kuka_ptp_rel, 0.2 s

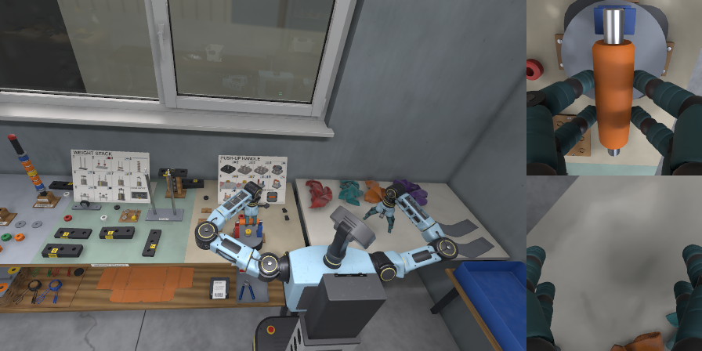R joints -22 99 43 113 -73 106 161, 378 -381 207, -1 0 -100, 65 76 -1, 112, tips 19 -66 131, 19 66 131, -19 66 131, -19 -66 131. L joints 107 68 -95 113 -80 97 -131, 427 284 144, 0 0 -100, -100 -6 0, 26, tips 19 20 130, 19 -22 131, -19 -21 131, -19 21 131. Torso joints 539. Base. Camera -508 393 1236, 76 -12 -64, -7 -99 10

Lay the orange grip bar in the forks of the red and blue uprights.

L: PTP_REL {A1 -0.74, A2 0.04, A3 -0.32, A4 0.36, A5 -0.83, A6 -0.68, A7 -0.05}
L: GRIP(10.9)
